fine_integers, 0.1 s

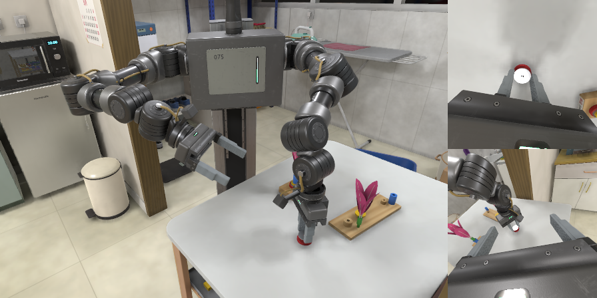R 660 -57 1037, 36 83 -42, 92 -40 0, 110. L 659 130 810, 0 -1 -100, -100 -9 0, 33. Base. Camera 1233 -89 1396, -88 2 -48, 5 100 -4
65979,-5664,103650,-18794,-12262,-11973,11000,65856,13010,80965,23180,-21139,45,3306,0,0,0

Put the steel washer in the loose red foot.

65978,-5670,103651,-18793,-12261,-11974,11000,65879,13014,80539,23193,-21142,48,106,1,0,-4
